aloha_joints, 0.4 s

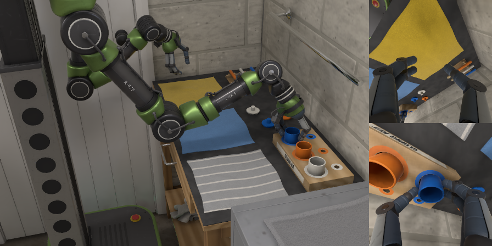R joints 0 25 91 -27 -83 -123, 680 -254 862, 19 12 -97, -54 84 0, 46, tips 0 -32 145, 12 31 146, -12 31 147. L joints -4 -15 147 -28 -81 -140, 428 252 919, 34 0 -94, 72 64 26, 54, tips 0 36 146, 12 -35 146, -12 -35 146. Torso joints 543. Base. Camera 112 -1330 1649, 17 83 -53, 97 -22 -5
[-0.068, -0.269, 2.560, -0.488, -1.409, -2.440, 0.43, 0.000, 0.036, 0.146, 0.012, -0.035, 0.146, -0.012, -0.035, 0.146, 0.001, 0.439, 1.592, -0.469, -1.455, -2.147, 0.36, 0.000, -0.032, 0.145, 0.012, 0.031, 0.146, -0.012, 0.031, 0.147, 0.543, 0.000, 0.000, 0.000]

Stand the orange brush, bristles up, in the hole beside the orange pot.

[-0.068, -0.269, 2.561, -0.488, -1.409, -2.440, 0.43, 0.000, 0.036, 0.145, 0.012, -0.035, 0.146, -0.012, -0.035, 0.146, 0.000, 0.439, 1.593, -0.469, -1.454, -2.147, 0.49, 0.000, -0.040, 0.145, 0.012, 0.039, 0.146, -0.012, 0.039, 0.147, 0.543, 0.000, 0.000, 0.000]
